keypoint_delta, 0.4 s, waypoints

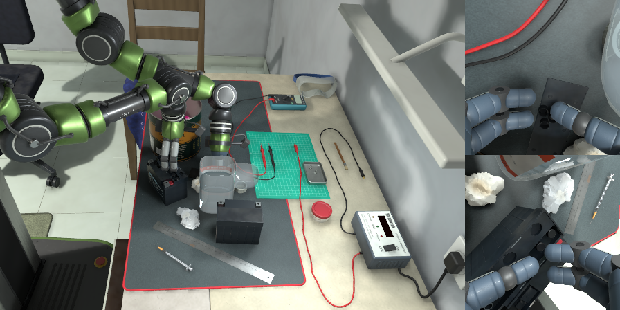R -108 768 768, -2 87 -50, -3 -50 -87, 6, tips 0 -12 129, 12 11 131, -12 11 130. L 20 857 859, 0 100 0, 0 0 -100, 14, tips 0 16 130, 12 -15 130, -12 -15 131. Base. Camera 862, 5 67 74, 100 -7 0

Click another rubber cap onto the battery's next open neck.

R498500497501503505500499497t500500500i500500500m500500500 L500500500500500495500500504t500501500i500500500m500499500 B500500500
